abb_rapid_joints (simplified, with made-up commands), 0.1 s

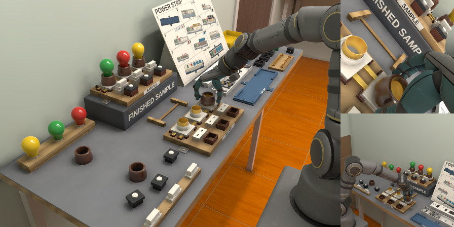R joints 60 13 27 111 31 32 -63, 461 -188 51, -2 -1 -100, 100 9 -2, 55, tips 12 5 104, 20 73 106, 5 73 105. Torso joints 410. Base. Camera 92 645 578, 44 -71 -54, -85 -52 0
MoveAbsJ [59.8,12.9,27.3,111.1,31.0,32.2,-62.5], v10, fine, tool0;
g_MoveTo 55.4;
Set_thumb [12.4,5.0,104.5];
Set_index [20.1,73.0,105.6];
Set_middle [5.1,72.8,105.1];
Set_torso [409.9];
Set_base [0.0,0.0,0.0];

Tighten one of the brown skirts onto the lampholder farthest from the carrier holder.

MoveAbsJ [64.0,26.7,31.3,94.5,27.3,56.7,-92.1], v800, fine, tool0;
g_MoveTo 55.5;
Set_thumb [12.5,4.5,104.4];
Set_middle [5.1,73.0,105.2];
Set_base [0.1,0.0,0.0];
